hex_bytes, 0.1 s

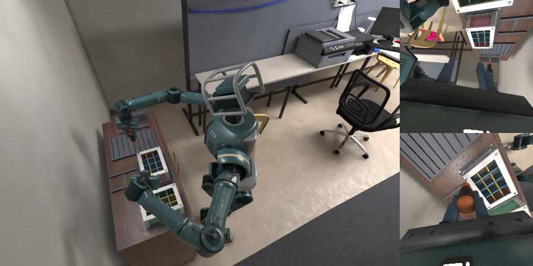R -400 898 846, 0 100 1, 100 0 -4, 29. L -218 815 513, 4 71 71, -100 0 5, 46. Base. Camera 1975, 0 72 69, 100 1 0

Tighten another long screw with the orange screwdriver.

8017FF7E18047FD94EFF680080080080080080095D800800800
